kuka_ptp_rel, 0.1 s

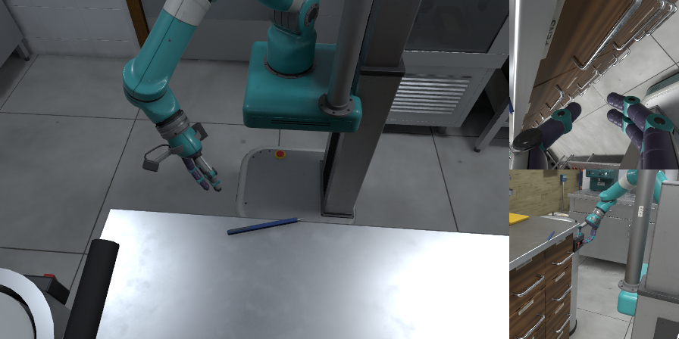R joints -56 42 84 -117 -71 -83, 204 457 897, -48 35 -81, 55 -60 -58, 25, tips 0 -20 122, 10 19 123, -10 19 123. Torso joints 499. Camera 73 873 1509, 6 -60 -80, -100 -9 -2

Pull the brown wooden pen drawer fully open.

PTP_REL {A1 0.38, A2 0.70, A3 0.82, A4 0.20, A5 3.53, A6 2.10}
GRIP(24.5)
